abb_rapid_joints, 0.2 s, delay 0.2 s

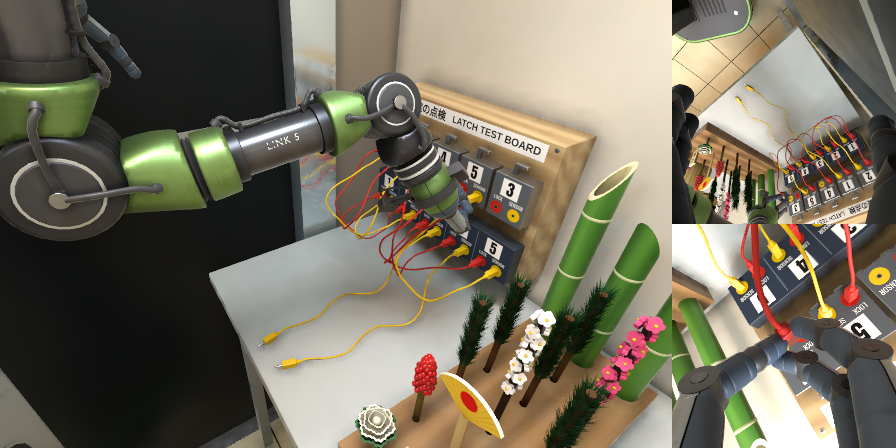R joints 69 -15 114 -24 -72 -53, 225 -631 1045, 46 -60 -66, 87 16 47, 0, tips 0 -6 143, 12 13 147, -12 -4 141. L joints -60 -2 140 -25 -94 -144, 309 -92 1223, 8 -21 -97, 96 -26 14, 126, tips 0 75 145, 12 -74 147, -12 -74 147. Torso joints 836. Base. Camera -282 -404 1370, 83 -4 -56, -5 -100 0
T_ROB_R: MoveAbsJ [68.9,-14.9,114.4,-24.3,-72.0,-52.7], vmax, fine, tool0;
T_ROB_R: g_MoveTo 0.0;
T_ROB_R: Set_thumb [0.0,-6.0,142.5];
T_ROB_R: Set_index [11.5,12.5,147.3];
T_ROB_R: Set_middle [-11.5,-4.2,141.1];
T_ROB_L: MoveAbsJ [-59.8,-1.8,139.7,-24.6,-93.9,-144.1], vmax, fine, tool0;
T_ROB_L: g_MoveTo 126.1;
T_ROB_L: Set_thumb [0.0,75.2,145.4];
T_ROB_L: Set_index [11.5,-74.1,146.5];
T_ROB_L: Set_middle [-11.5,-74.1,146.5];
Set_torso [836.5];
Set_base [0.0,0.0,0.0];

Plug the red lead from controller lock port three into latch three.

T_ROB_R: MoveAbsJ [67.9,-9.4,106.4,-25.3,-70.3,-50.8], vmax, fine, tool0;
T_ROB_R: Set_thumb [0.0,1.7,139.7];
T_ROB_R: Set_index [11.5,-11.5,135.3];
T_ROB_R: Set_middle [-11.5,-5.0,140.2];
T_ROB_L: MoveAbsJ [-59.8,-1.8,139.8,-24.7,-93.9,-144.1], vmax, fine, tool0;
